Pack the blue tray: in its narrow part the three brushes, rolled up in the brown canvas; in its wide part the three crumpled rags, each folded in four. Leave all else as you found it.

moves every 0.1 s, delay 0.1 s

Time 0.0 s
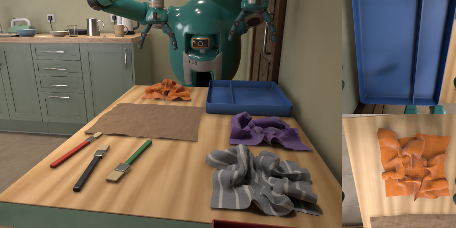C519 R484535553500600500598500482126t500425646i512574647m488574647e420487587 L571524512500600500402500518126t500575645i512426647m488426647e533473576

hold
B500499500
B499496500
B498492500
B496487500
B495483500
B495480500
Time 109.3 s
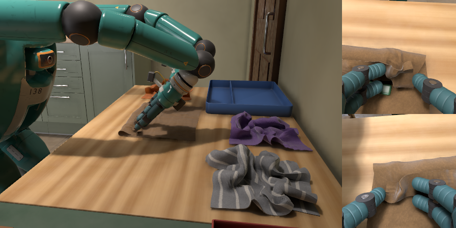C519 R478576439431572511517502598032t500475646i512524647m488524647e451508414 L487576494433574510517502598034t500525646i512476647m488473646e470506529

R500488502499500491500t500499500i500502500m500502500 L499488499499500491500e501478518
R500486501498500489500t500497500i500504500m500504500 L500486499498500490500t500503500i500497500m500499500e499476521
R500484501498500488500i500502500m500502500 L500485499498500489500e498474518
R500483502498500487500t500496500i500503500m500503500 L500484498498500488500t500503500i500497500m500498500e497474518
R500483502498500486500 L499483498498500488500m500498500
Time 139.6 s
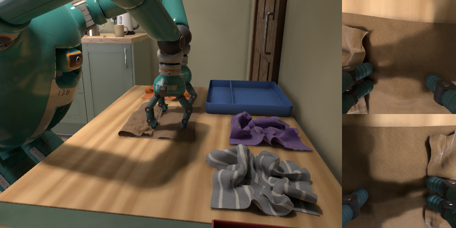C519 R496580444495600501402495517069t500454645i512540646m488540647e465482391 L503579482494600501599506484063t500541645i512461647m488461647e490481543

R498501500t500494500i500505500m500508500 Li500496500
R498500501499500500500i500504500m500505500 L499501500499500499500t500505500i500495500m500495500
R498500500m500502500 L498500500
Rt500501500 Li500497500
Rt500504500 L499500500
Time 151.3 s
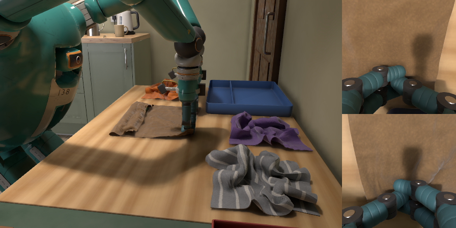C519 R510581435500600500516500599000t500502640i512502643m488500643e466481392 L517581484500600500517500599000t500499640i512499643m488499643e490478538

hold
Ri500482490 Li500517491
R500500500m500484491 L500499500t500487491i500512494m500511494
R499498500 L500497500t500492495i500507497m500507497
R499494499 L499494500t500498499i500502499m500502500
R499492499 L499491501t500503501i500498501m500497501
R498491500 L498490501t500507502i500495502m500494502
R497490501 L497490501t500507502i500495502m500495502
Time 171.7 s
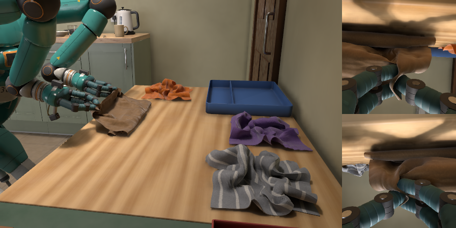C519 R442568449595526484516500599000t500498641i512507645m488508645e423496427 L449568493595527484517500599000t500503641i512492645m488493644e439497524

R495507500500500505500 L495507502501500504500
R495507500501500505500 L496507502501500504500
R494507499501501504500 L496507502501500504500
R495507499500501504500 L496508502501500504500
R495508499500500505500 L496508502501500505500
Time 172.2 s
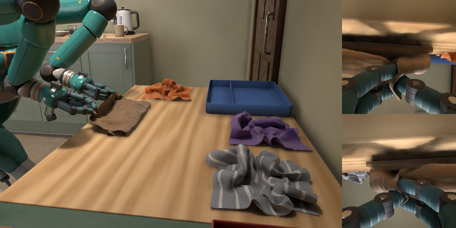C519 R440571449593533485516499599000t500498641i512507645m488508645e423497426 L446571494593533484517500599000t500503641i512492645m488493644e439498525

R495508499501500505500 L496507503501499505500
R495507499501500504500e500500500 L495507503501499504500
R495506499500501504500 L495507502501500504500t500480487
R497504499 L497505502
hold
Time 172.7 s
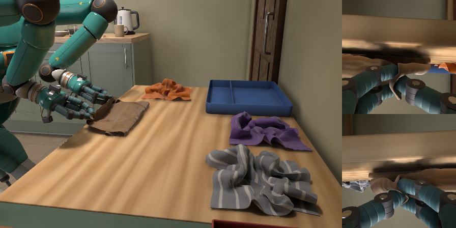C519 R437575449591540485516500599000t500498641i512507645m488508645e423497426 L444575494590540485517500599000t500503641i512492645m488493644e439500526

R500501499500500501500 Li500521489
hold
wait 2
Rt500514492i500485493m500484492 Lt500486492i500515493m500513494
Rt500499500i500497499m500496498 Lt500500501i500504499m500503500
Rt500489504i500505502m500504501 Lt500510504i500496501m500495502
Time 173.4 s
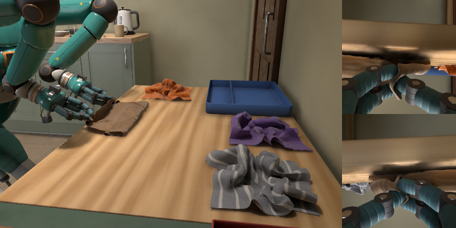C519 R437575450590541485516500599000t500498641i512507645m488508646e423498425 L443576494590541484517500599000t500503641i512492645m488493644e440500526

Rt500487504i500507501m500505501 Lt500512504i500495501m500494502
Rt500487504i500507501m500505501 Lt500511504i500494502m500494502
Rt500495502i500503501 Lt500505502i500497501m500497501
Rt500499500i500501500m500501500 Lt500501500
Rt500499500i500502500m500503500 Lt500502500i500498500m500498500
Rm500502500
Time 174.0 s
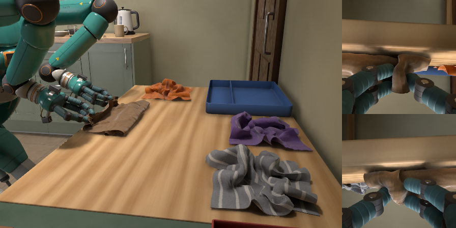C519 R437575449590541485517500599012t500485646i512514647m488513647e423497425 L443576495590541485517500599011t500515646i512486647m488486647e440500527

hold
hold
Rt500497500i500503500m500503500 Lt500503500i500497500m500497500
R500500499 L500500501
hold
hold
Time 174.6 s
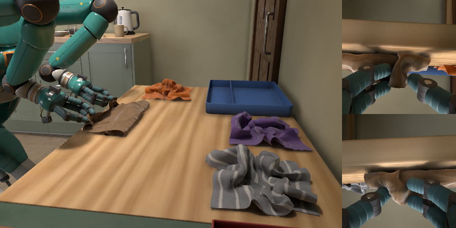C519 R437575449590541485517500599019t500481646i512518647m488517647e423497425 L443576495590541485517500599019t500519646i512483647m488483647e440500527

Rt500497500i500503500m500503500 Lt500503500i500497500m500497500
R500500499 L500500501
Rt500497500i500503500m500503500 Lt500503500i500497500m500497500
R500500499t500497500i500504500m500504500 L500500501t500503500i500496500m500496500
R500500499t500497500 L500500501t500503500
R499500499t500496500i500505500m500505500 L500500501t500504500i500495500m500495500
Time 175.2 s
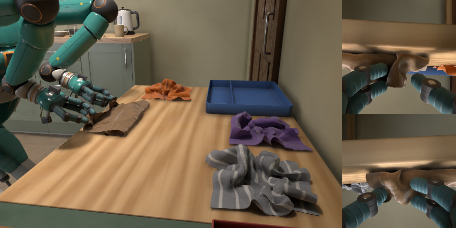C519 R437575449590541485517500599028t500477646i512522647m488522647e423497424 L443576495590541485517500599028t500523646i512478647m488478647e440500527

R499500499i500503500 L500500501
hold
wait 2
Rt500497500i500503500m500502500 Lt500503500i500498500m500498500
R501497500500500501500 L500497500500500501500
R501494500t500497500i500503500m500503500 L501494500500500502500t500503500i500497500m500497500
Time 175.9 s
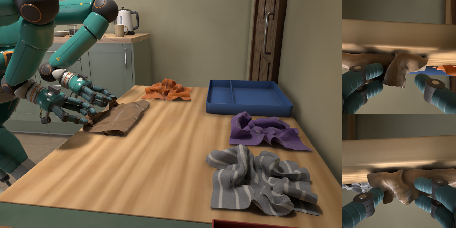C519 R437575448590541485517500599038t500472646i512527647m488527647e423497424 L443576496590541485517500599038t500528646i512473647m488473647e440500527

R501490499500500502500t500497500i500503500m500503500 L501490500500500502500t500503500i500497500m500497500
R501489501501500503500t500497500i500503500m500503500e496478500 L501487501501500503500t500503500i500497500m500497500e499480506
R501489504501498503500t500496500i500504500m500504500 L502485500t500504500i500496500m500496500
R502488500500499503500e490449544 L503486500500500503500
R507485495500501506500e471420585 L507487499501499507500
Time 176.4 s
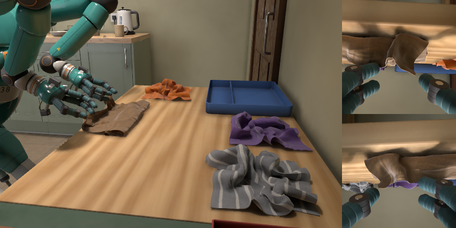C519 R437571449588546487515500599047t500467646i512532647m488532647e422489423 L444569496588545485517500599047t500533646i512468647m488468647e439492530

R512482494501503510500e459419569 L510485499502499511500
R513484495501503513500e466440509 L513486498502500513500
R516486496502501514500e476456469 L516486495502500513500
R517489497503500514500e480467461 L517490495503500514500
R515491499502500514500e483475464 L515492497502500514500
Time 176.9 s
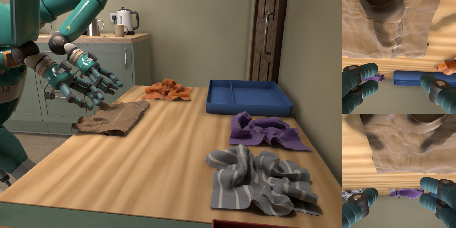C519 R444563447577562487517500599049t500466646i512533647m488533647e407456440 L451563494577562488516500599050t500534646i512467647m488467647e436475544

R511495499502500516500e485483468 L512496499502500515500
R509498499503500517500e487487472 L509497498503500516500
R508499498503500517500e489491476 L508499498503500517500
R508499499503500517500e492495481 L508499499503500518500
R508499499503500517500e495497485 L508499500503500518500
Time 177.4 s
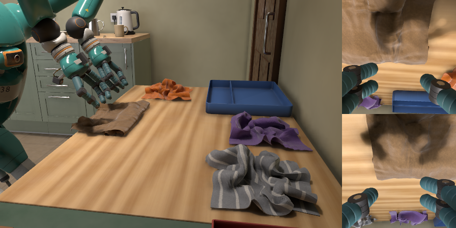C519 R449561446556582490517500598049t500466646i512533647m488533647e399447424 L456561493556582491516499599050t500534646i512467647m488467647e432466555

R507499499503499517500e498501487 L507499499503500517500
R507499499503499517500e502507482 L506499499503500517500
R506500500503500517500e508517472 L505500499503500518500
R504500500503500517500e511525466 L503500499503500518500
R502501500503500517500e512528468 L502500499502500516500
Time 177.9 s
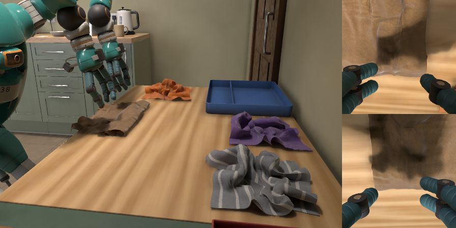C519 R452561446528596495517500599049t500466646i512533647m488533647e399449414 L459561493527596496516500599050t500534646i512467647m488467647e431465558

R500500500502499511500 L501500500501501510500
hold
L499501501501500501500
L499500500
L500500499500500500500
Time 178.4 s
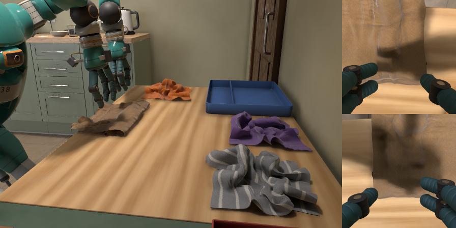C519 R452561446515599498516500599049t500466646i512533647m488533647e403457405 L459561493515599498516500599050t500534646i512467647m488467647e432468558

hold
hold
R502501501499493501500t500499500i500501500m500501500e503508493 L501501499501507500500t500501500i500499500m500499500
R504503502499486502500t500498500i500502500m500502500e506516487 L503503497501514501500t500502500i500498500m500498500
R505504502499483502500e506519485 L504504496501518501500
R505503503499482501500t500498500i500502500m500502500e505518486 L504503497502518501500t500502500i500498500m500498500
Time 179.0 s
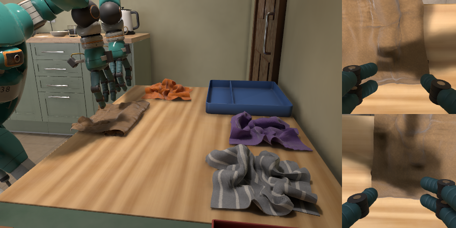C519 R452562446514599498506501600051t500465646i512533647m488533647e404460403 L459561492514599497526499596051t500535646i512467647m488467647e433469558

R504502503499482501500 L503502497502517501500
R504502503499483501500t500498500i500502500m500502500 L503502496501517501500t500502500i500498500m500498500
R504503502499483502500 L503504497501518501500
R505504502499482502500t500498500i500502500m500502500 L504503497502518501500t500502500i500498500m500498500e503506497
R505503503499482501500i500502500m500502500 L504503497502517501500i500498500e502503495
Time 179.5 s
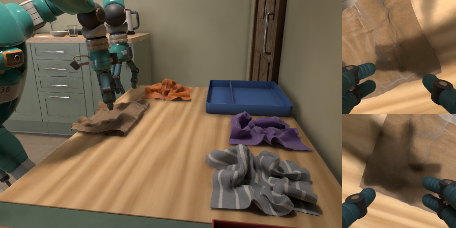C519 R455563448511599501474502597055t500463646i512536647m488536647e407467399 L461563490511599495556498583056t500537646i512464647m488464647e435473558

R504503503499483501500t500498500i500502500m500502500 L504503496502517501500t500502500i500498500m500498500
R504503503499483501500i500502500m500502500 L504503496502517501500i500498500
R505503502499483502500t500498500i500502500m500502500 L503503497501517502500t500502500i500498500m500497500
R505503502499483502500i500502500e505506504 L503503497501518502500
R505503503499482501500t500498500i500502500m500502500 L504503497502518501500t500502500i500498500
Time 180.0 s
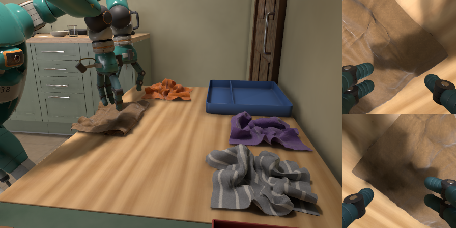C519 R457565449508600502444503583060t500461646i512538647m488538647e409472398 L463565488507600496580497560060t500539646i512462647m488462647e436477556

R504503503499482501500 L504503496502517501500
R504503502499483501500t500498500i500502500m500502500 L504503496501517501500t500502500i500498500m500498500
R505503503499483501500m500502500 L503503496501518501500i500498500e502504494
R505503503498483502500t500498500i500502500m500502500 L503503496501517501500t500502500i500498500m500498500
R504502503498483502500i500502500m500502500 L504502496502517501500i500498500
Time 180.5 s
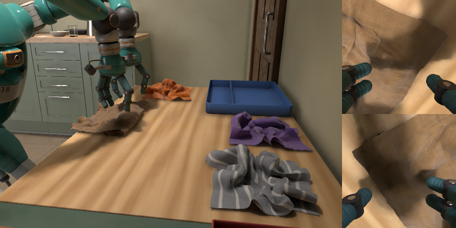C519 R459566450505600502420503561065t500459646i512540647m488540647e411476400 L465566487503600497595498531065t500542646i512460647m488460647e438480554

R504503502499483501500t500498500i500502500m500502500e505505506 L504503497502517501500t500502500i500498500m500498500
R505503503499482501500i500502500 L504503496501518501500
R505503503499482501500t500498500i500502500m500502500 L503503496501518501500t500502500i500498500m500498500
R504503503499483501500 L504503497502517501500
R504503502499484501500 L503503497502516501500
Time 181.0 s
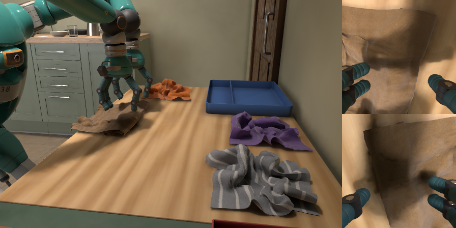C519 R462568452501600501405501532069t500456646i512543647m488543647e414479402 L467568485501600499600499499069t500544646i512457647m488458647e439484551

R503502501499490501500 L502502498501510500500
R501501500
hold
hold
R500506500 L500506500
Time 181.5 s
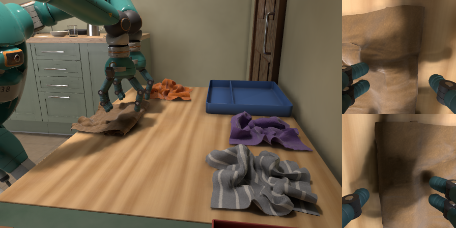C519 R463569452500600500401500517071t500456646i512543647m488543647e415482404 L468569484500600500599500484071t500545646i512457647m488457647e440486549

R500511500 L500512500e501503496
R500514500 L500515500
R501513500 L501513499
R500514500e502504503 L500514500
R500512500 L500512500
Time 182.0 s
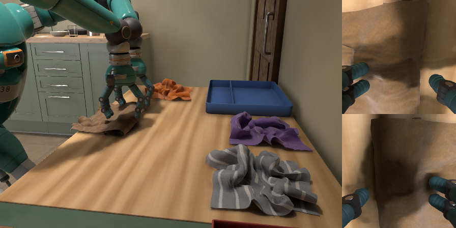C519 R463575452500600500401500517071t500456646i512543647m488543647e416485404 L468575484500600500599500484071t500545646i512457647m488457647e440488548

R500509500 L500510500
R501508500 L501508500
R501506500 L500507500
R500504500 L500505500
hold
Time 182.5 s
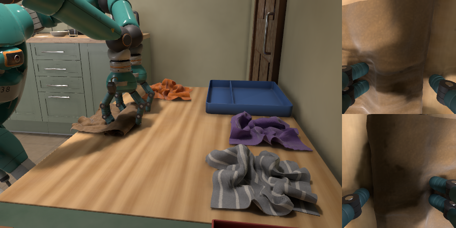C519 R463579452500600500401500517071t500456646i512543647m488543647e417487405 L468579484500600500599500484071t500545646i512457647m488457647e441491547

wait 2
Rt500504500i500497500m500497500 Lt500496500i500503500m500503500
Rt500502500i500498500m500498500 Lt500498500i500502500m500502500
Rt500503500i500497500m500497500 Lt500497500i500503500m500503500
Rt500503500i500497500m500497500 Lt500497500i500503500m500503500
R501501500i500498500m500498500 Li500502500
Rt500506499i500495499m500495499 L501500500t500494499i500505499m500505499
Rt500502500i500499500m500499500 Lt500498500i500501500m500501500
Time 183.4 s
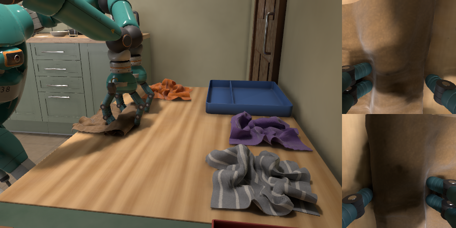C519 R463579452500600500401500517062t500460646i512540647m488540647e417487405 L468580484500600500599500484062t500540646i512460647m488461647e441492547

Rt500499500 Lt500501500
Rt500501500i500500501m500500501 Lt500500501i500500501m500501500
Rt500504500i500497500m500497500 Lt500496500i500503500m500504500
Rt500508499i500494499m500494499 Lt500498500m500502500
Rt500510499i500492499m500492499 Lt500497499i500503499m500503499
Rt500509498i500493499m500493499 Lt500498500i500504500m500503500
Rt500508498i500493499m500493499 Lt500497500i500502500
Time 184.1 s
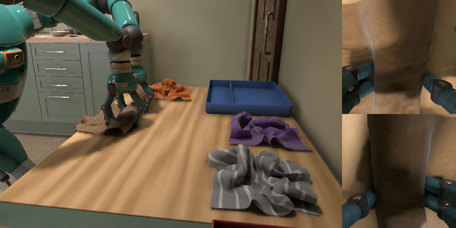C519 R463579452500600500401500517050t500467645i512535646m488534646e417487405 L468580484500600500599500484054t500536646i512464646m488465647e441492547

Rt500507499m500494500 Lt500493499i500504500m500505500
Rt500505499i500495500m500495500 Lt500490498i500506499m500507499
Rt500507499i500494500 Li500507499m500507499
Rt500508498i500493499m500494499 Lt500492499i500507499m500508499
Rt500506499i500495499m500496499 L501500500
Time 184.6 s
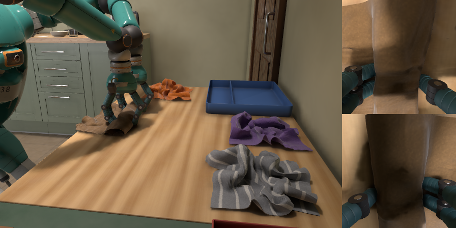C519 R463579452500600500401500517049t500467645i512534646m488533647e417487405 L468580484500600500599500484043t500529645i512470646m488469646e441492547

Lt500492499
R501501500 Li500506499m500508499
Lt500491498
Lt500495499i500504500m500506499
hold
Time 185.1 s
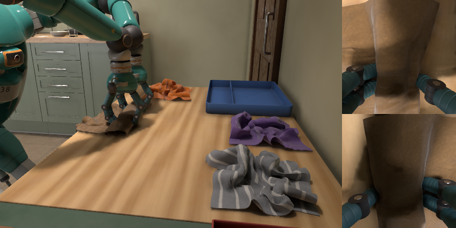C519 R464579452500600500401500517049t500468645i512534646m488533646e417487405 L468580484500600500599500484041t500528645i512471646m488470647e441492547

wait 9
R500497499 L501497500
R501494499500499499500 L501494500500500499500
R501492500m500496500 L501492500
R500492500500500499500t500505500i500495500m500496500 L500492500499500499500t500496499i500503499m500505499
R500491500500500498500t500505500i500495500m500495500 L500492500499500499500t500495499i500504499m500505499
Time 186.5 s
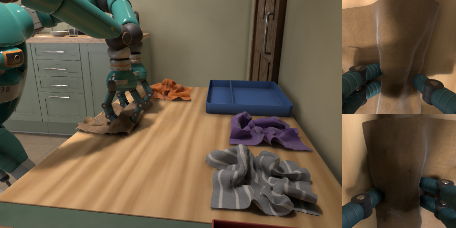C519 R464577452501600500401501516041t500472644i512530646m488530646e417486405 L469578484501600500599499484033t500524644i512474646m488474646e441491547

R501491500t500506499i500495500m500494499 L500492500500500498500t500495499i500504499m500505499
R501492500500500499500t500506498i500494499m500494499 L500492500t500495499i500505499m500505499e499492500
R500492500500500499500t500506498i500494499m500494499e499497499 L501492500500500499500t500496499i500504500m500504500e498491500
R500492500t500505499i500495499e498492501 L501492500499500499500t500496499i500504500m500504500
R500493500500500499500t500496503i500500502m500500502e498494500 L500493500500500499500t500506503i500498502m500497502
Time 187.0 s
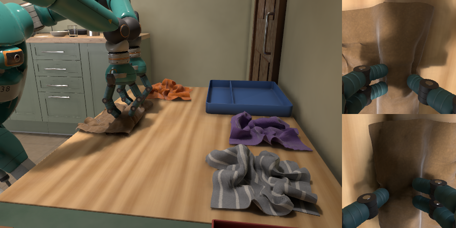C519 R464573452504600500401504516025t500480643i512522645m488522645e416483403 L469573483504600500599496484020t500518643i512480645m488481645e440487548

Rt500496502i500502501m500501501e499495501 Lt500507503
Rt500496502i500501501m500501501 L499500500t500506502
hold
hold
Rt500499500
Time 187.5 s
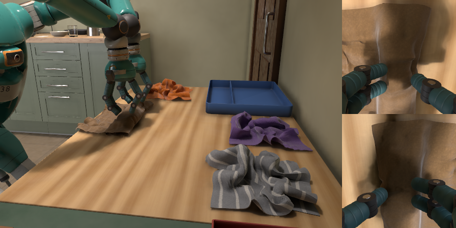C519 R464571452505600500401505516027t500478645i512522646m488522646e415481404 L469571483505600500599495484028t500523645i512478647m488478647e440485548

Rt500497500i500503500m500502500 Lt500503500i500497500m500497500
hold
Rt500495500i500505500m500505500 Lt500504500i500495500m500496500
R500500500500500501500 L500500500500500501500t500503500m500497500
Rt500495500i500505500m500505500 Lt500505500i500495500m500495500
R500500500500500501500 L500500500500500501500
